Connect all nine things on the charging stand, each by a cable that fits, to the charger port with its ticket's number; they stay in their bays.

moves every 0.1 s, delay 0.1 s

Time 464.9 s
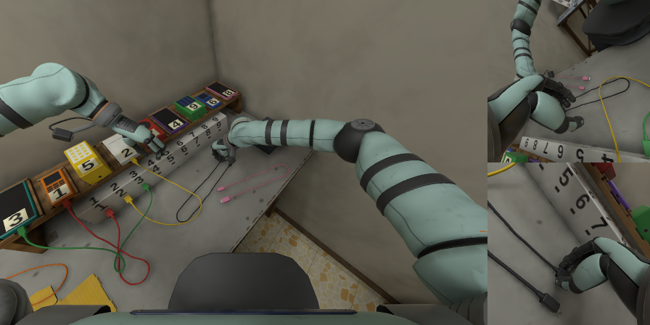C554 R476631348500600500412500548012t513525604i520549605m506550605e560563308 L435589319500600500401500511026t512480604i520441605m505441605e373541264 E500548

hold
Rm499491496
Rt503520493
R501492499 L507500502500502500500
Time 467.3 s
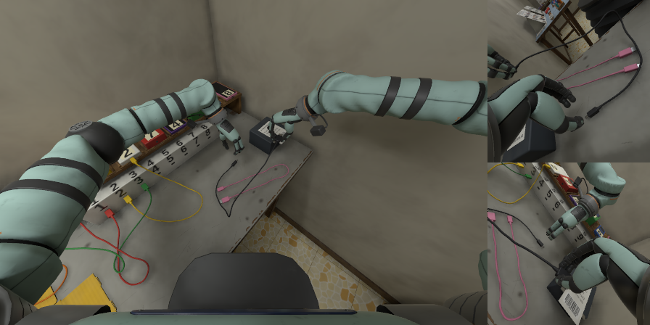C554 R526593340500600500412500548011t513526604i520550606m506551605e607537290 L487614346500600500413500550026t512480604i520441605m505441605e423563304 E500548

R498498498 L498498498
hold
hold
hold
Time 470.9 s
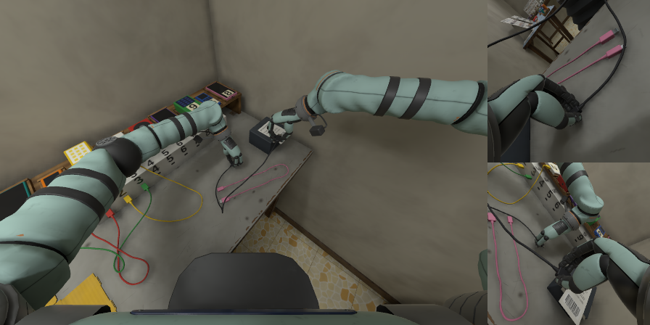C554 R525593340500600500412500548011t513526604i521550606m505551605e607537291 L488631343500600500420500560006t513472604i520453605m506453605e428572303 E500548

Lt502482493m499508496
Li498510496
hold
hold
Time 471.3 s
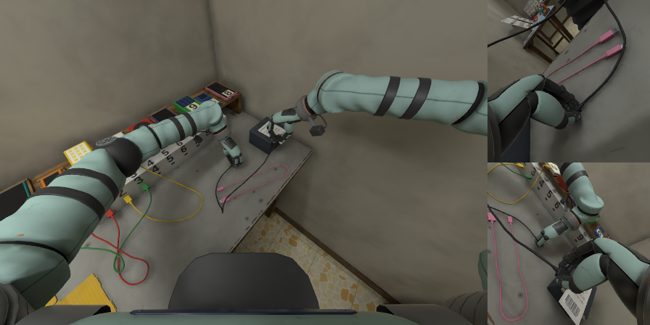C554 R525593340500600500412500548011t513526604i521550606m505551605e607537291 L488631343500600500420500560006t513471604i520453606m505453605e428572303 E500548

R498493498500498500500 L499486498
R497487497500495500500 L498470498501500499500
R496485496501492500500 L495457496501496499500e481477503
R496486494500491500500 L492450493500491499500e475472502
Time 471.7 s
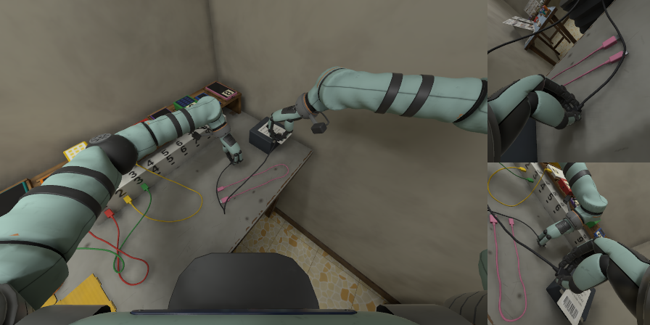C554 R525591340500600500411500545011t513526604i521550606m505551605e607537290 L488625342500600501420500560006t513471604i521453605m505453605e425569303 E500548

R495486493500490500500 L490447491499488499500
R495486493500489500500 L489447490499486500500
R495486493500490500500 L488447489499485500500
R494487492500490500500 L487448488499484500500
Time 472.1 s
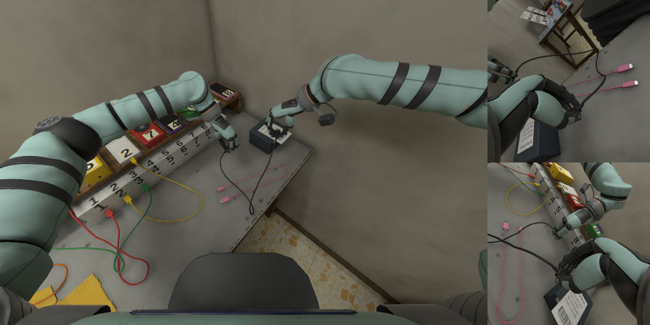C554 R523585338500600500405500531011t513526604i521550606m505551605e606536291 L484602339500600501411499545006t513471604i521453605m505453605e412557302 E500548

R493486491500489500500 L483453485499483500500
R493485490500490500500 L478461481499482499500
R492485489500490500500 L473469477499482499500e464475474
R491485488500490500500t504520493m499491496 L470476475499482500500e465477470
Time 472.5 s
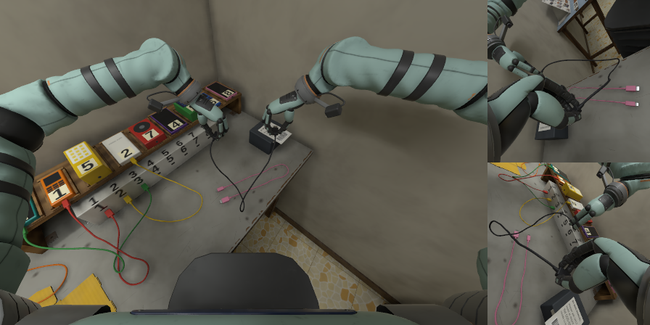C554 R520579334499600500401499513011t513526604i521550606m505551605e604534292 L475581332500600501401500517006t513471604i521453605m505453605e393541291 E500548

R493487490500491500500 L474482478499484500500
R495489492500493500500 L481487483499488499500
R498494495 L490492491499494500500
R500498498 L497497497
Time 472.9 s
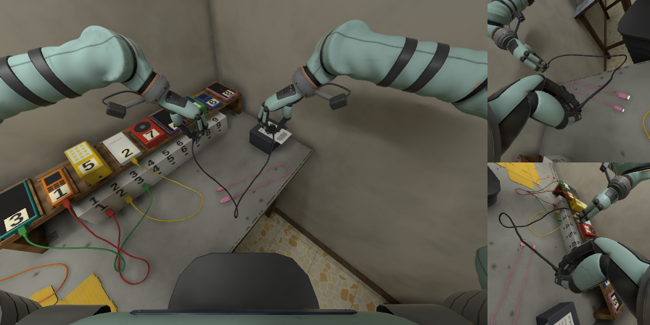C554 R518574330500600500400500502011t514526604i521550606m505550605e603533294 L466575324500600501400500497006t513471604i521453605m505453605e385537282 E500548

hold
hold
hold
L500498498
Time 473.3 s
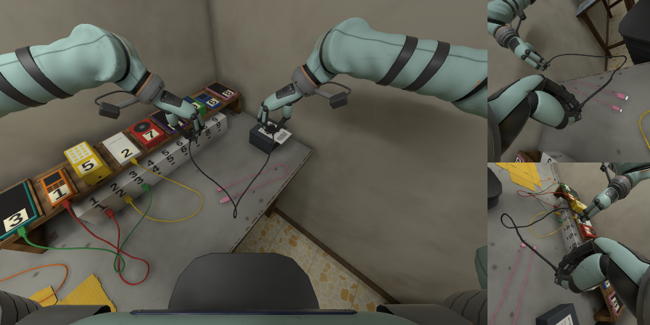C554 R517574330499600500400499501011t514526604i521550606m505550605e602533293 L465574323500600500400500496006t513471604i521453605m505453605e384536281 E500548

hold
hold
hold
hold
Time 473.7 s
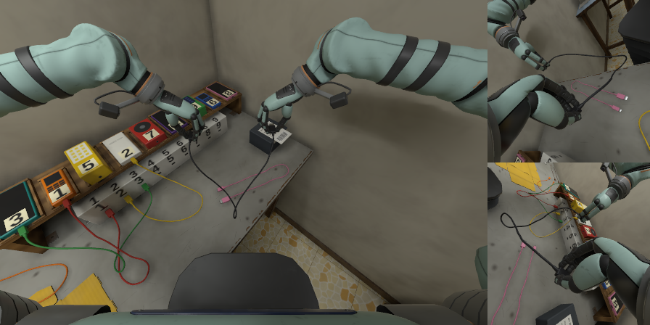C554 R517574330500600500400500501011t514526604i521550606m505550605e603533294 L465574323500600500400500496006t513471604i521453605m505453605e384536281 E500548

hold
B500500507
B501501520
B502502535
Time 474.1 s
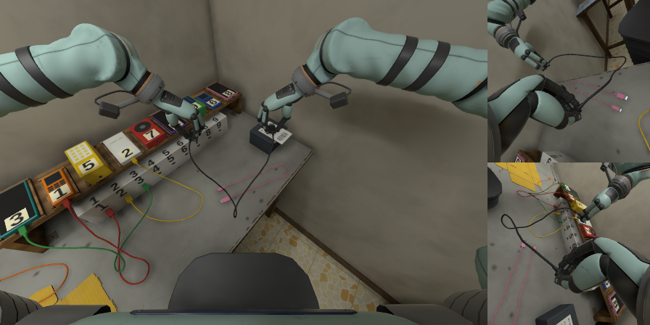C554 R517574330499600500400499501011t514526604i521550606m505550605e602533293 L465574323500600500400500496006t513471604i521453605m505453605e384536281 E500548

Lt501482494 B503503547
B503503557
Rt502521492m500493497 B503504565
B504504570
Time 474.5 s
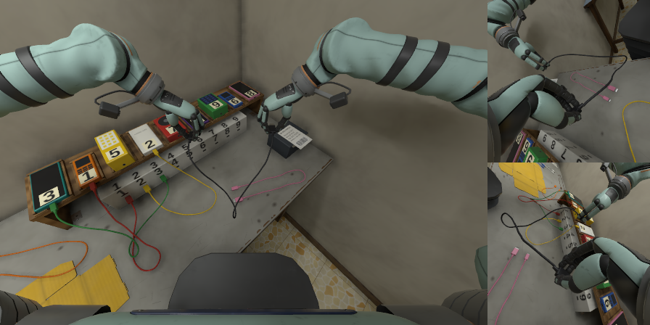C554 R517574330499600500400499501011t514526604i521550606m505550605e600533296 L465574323500600500400500496006t512471604i521453605m505453605e382536278 E500548

B504504571
B504504569
B503504564
B503504556
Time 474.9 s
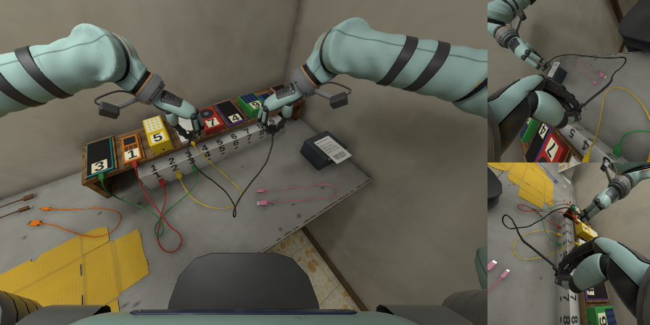C554 R517574330500600500400500501011t514526604i521549606m505550605e603533293 L465574323500600500400500496006t512471604i521453605m505453605e384536281 E500548

B503503546
B502502534
B501501520
hold
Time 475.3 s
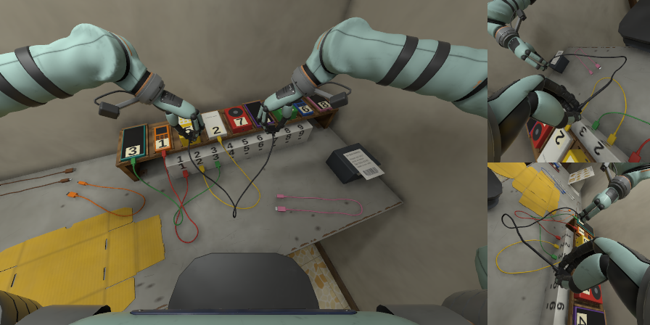C554 R518574330500600500400500501011t514526604i521549606m505551605e603533293 L465574323500600500400500496006t512471604i521453605m505453605e384536281 E500548

hold
hold
hold
hold
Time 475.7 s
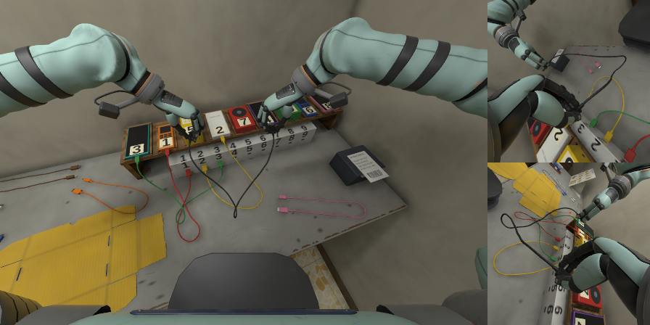C554 R517574330499600500400499501011t514526604i521549606m505551605e602533294 L465574323500600500400500496006t512471604i521453605m505453605e384536281 E500548

R497509498500496500500 L501505499500496500500
R495521497500492500500 L502510498500492500500
R493530497500490500500 L502511498500492500500
R491537496500488500500 L503512498500492500500
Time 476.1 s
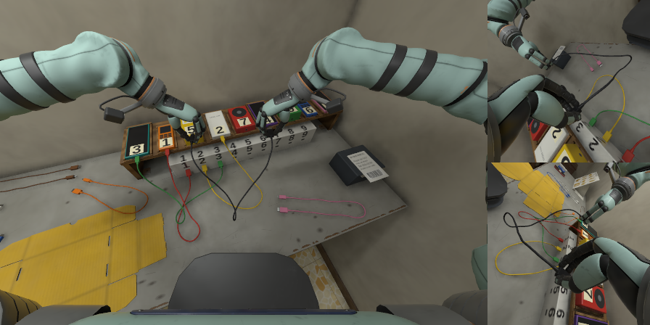C554 R516579330499600500400499495011t514526604i521549606m505551605e602537295 L465577323500600500401500490006t512471604i521453605m505453605e383537281 E500548

R491539496500487500500 L503512498500491500500
R491539496501487500500 L503512498501491500500
R492540496501490500500 L503512498501491500500
R493539496500493500500e488524505 L503511498500491500500t502482492i498509497
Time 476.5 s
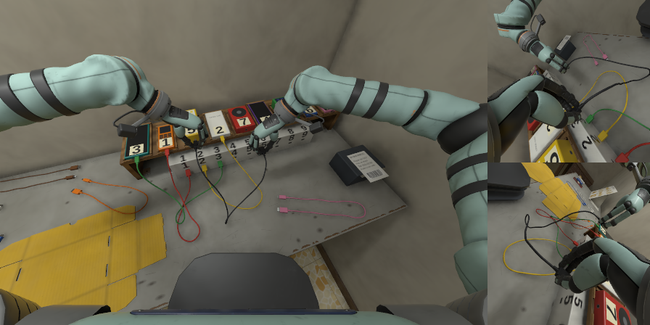C554 R512596328499600500403499476011t514526604i521549606m505551605e596549299 L467583323499600500403500476006t512471604i521453605m505453605e383538280 E500548

R495532497500495500500 L503511498500492500500
R497524498501497500500 L503511498500492500500
R499513498 L502506498
hold
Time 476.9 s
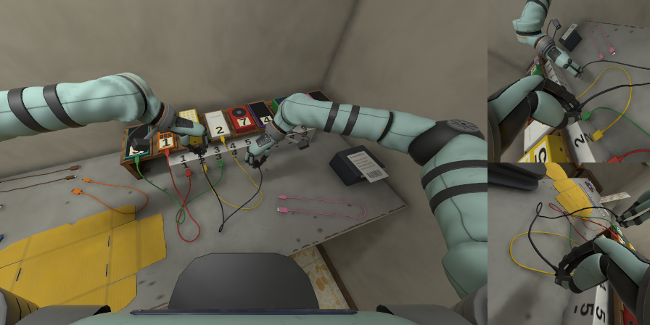C554 R510613327500600500405499467011t514526604i521549606m505551605e592559300 L468589323499600500407499463005t512471604i521453606m505453605e383539280 E500548

hold
hold
R499502506500499500500
R498507513500498500500
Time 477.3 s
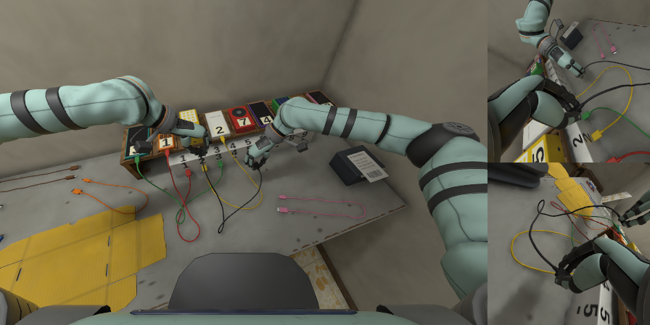C554 R510613328500600500405500467011t514526604i521549606m505551605e591559301 L468589323499600500407499463005t512471604i521453606m505453605e382539280 E500548

R497512519500497500500
R496514522500497500500
R496513520501497500500
R497510517501498500500
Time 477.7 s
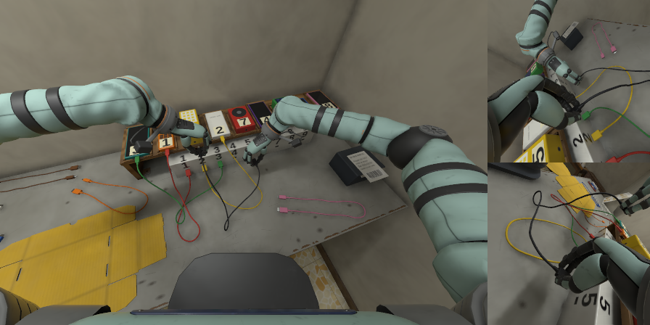C554 R508619337499600499407499463011t514526604i521549606m505551605e583564303 L468589323499600500407499463005t512471604i521453606m505453605e383539280 E500548

R498507512
R498504508
R498502506
R499501504
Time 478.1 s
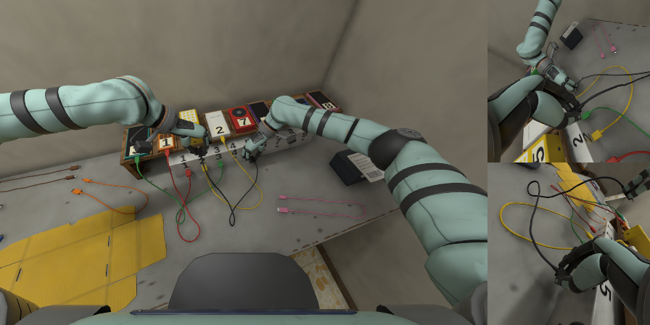C554 R507622342499600499408499462011t514526604i521549606m505551605e579566304 L468589323499600500407499463005t512471604i521453606m505453605e383539280 E500548

hold
hold
hold
R501499499
Lt503482494i497510496
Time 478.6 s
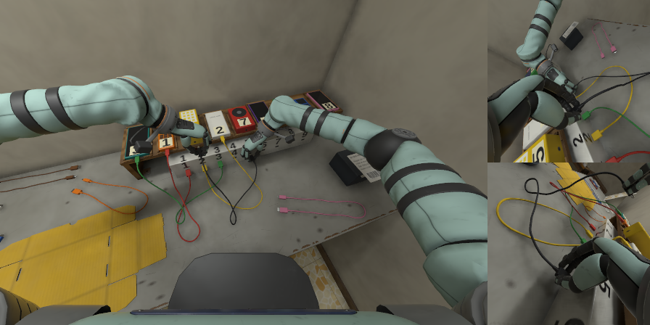C554 R506623343499600500408499462011t514526604i521549606m505551605e578566304 L468589323499600500407499463005t512471604i521453606m505453605e382539280 E500548

R500499501
R499499502
R500498502
hold
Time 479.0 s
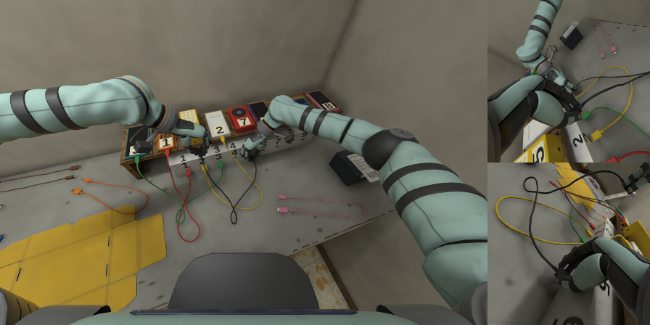C554 R506623344499600500408499462011t514526604i521549606m505551605e576567305 L468589323499600500407499463006t513471604i520453606m505453605e382539280 E500548

R502499501
hold
R501499501
hold
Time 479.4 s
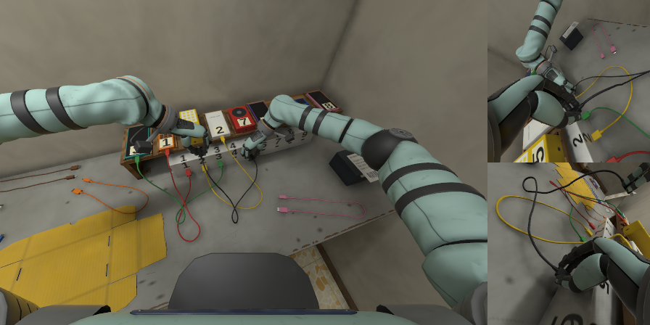C554 R506623345499600500408499462011t514526604i521550606m506551605e576567305 L468589323499600500407499463006t513471604i520453606m505453605e383539280 E500548

hold
R500499501t502523491i496486494m499490495
R500499502500499500500t502525490i496485494m499489495
R500499504t502525489i496484493
R499499505500499500500t502525489m499488495
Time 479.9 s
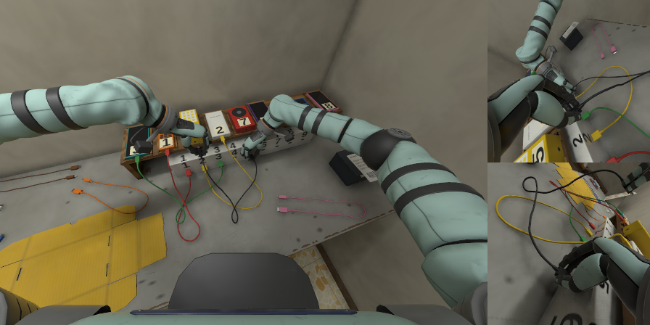C554 R506623345499600500408499461011t514527604i521550606m506551605e575567305 L468589323499600500407499463006t513471604i520453606m505453605e382539281 E500548

hold
hold
hold
R500500503501504500500t502533483i495479490m499484491
